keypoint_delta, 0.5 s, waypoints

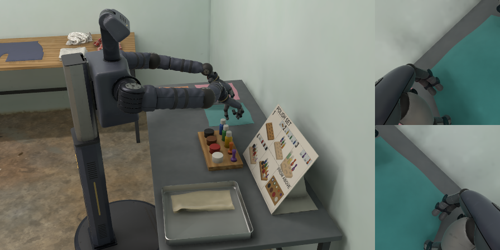R 235 1029 1846, 2 100 0, 97 -2 26, 42, tips 15 18 124, 24 76 126, 6 76 125, -10 40 66, -21 39 59. L 207 1029 2046, 2 100 0, -100 2 -1, 42, tips 15 -18 124, 24 -76 125, 6 -76 125, -10 -40 66, -21 -39 60. Base. Camera 1070, -1 50 86, 100 1 0

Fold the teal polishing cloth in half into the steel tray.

R502521500502500501502499501t500500500i500500500r500500500l500500500 L503520500505500502496499502t500500500r500500500l499500499 B500500500
